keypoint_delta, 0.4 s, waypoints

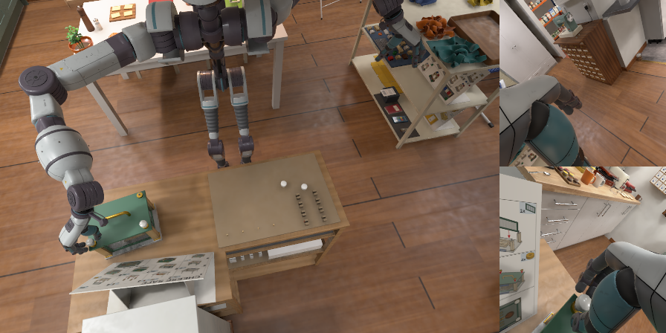R -634 1028 308, -1 100 2, -78 0 -62, 33, tips 21 31 153, 34 85 154, 9 85 155. L 573 801 979, 1 100 0, -96 1 27, 119, tips 22 14 152, 30 -130 154, 6 -130 154. Base. Camera 1210, -3 86 52, 100 4 0

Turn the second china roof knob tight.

R498499502470499511535499481t500500500i500500500m500500499 L500499500500501499500500500 B500500500
